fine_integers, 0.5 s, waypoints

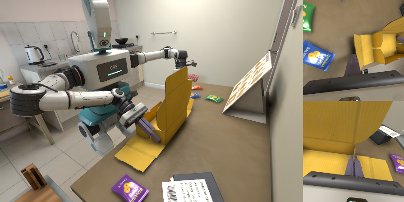R 546 -133 31, 81 7 -57, 9 -100 0, 3. L 451 230 45, 21 -40 -89, 9 -90 43, 0. Camera 849 -502 451, -59 67 -45, 78 63 -7
54610,-13251,3116,-27510,-1287,-14295,252,45116,23008,4499,26937,1869,2626,0

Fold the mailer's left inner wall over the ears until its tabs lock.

54382,-12879,2636,-27437,-1291,-14235,0,45509,19072,8882,25769,1927,2595,4103
